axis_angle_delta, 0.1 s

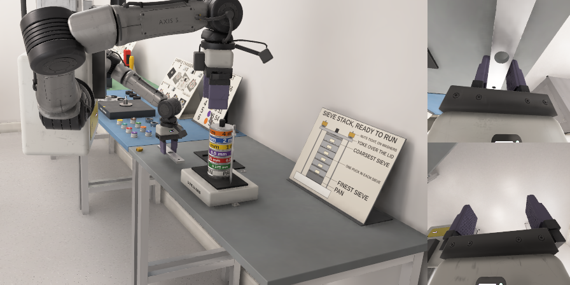R 386 -470 483, 0 0 -100, 0 -100 0, 94. L 333 474 52, 0 0 -100, -94 -34 0, 34. Base. Camera 245 -1536 721, 13 95 -30, 99 -12 5

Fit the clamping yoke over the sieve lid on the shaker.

right position: 0.0 0.0 0.0
left position: 0.6 -1.5 5.0; rotation: -0.60 0.76 -0.25 0.2; gripper: 2.4
